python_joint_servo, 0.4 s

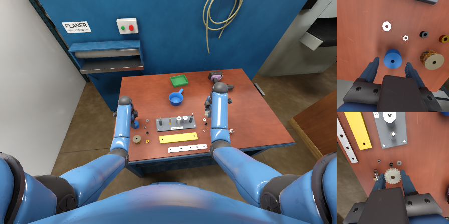R joints 7 27 85 0 -112 -103, 580 -276 147, 0 0 -100, 99 11 0, 44. L joints 4 21 79 0 -100 -88, 562 250 62, 0 0 -100, -99 -11 0, 74. Torso joints 830. Base. Head 0 55. Camera 102 0 845, 57 0 -82, 0 -100 0
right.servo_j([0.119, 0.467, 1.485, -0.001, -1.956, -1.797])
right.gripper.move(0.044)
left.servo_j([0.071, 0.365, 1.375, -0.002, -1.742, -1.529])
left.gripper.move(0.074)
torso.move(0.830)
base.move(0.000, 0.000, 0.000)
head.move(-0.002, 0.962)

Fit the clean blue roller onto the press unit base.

right.gripper.move(0.034)
left.servo_j([0.071, 0.362, 1.285, -0.002, -1.650, -1.529])
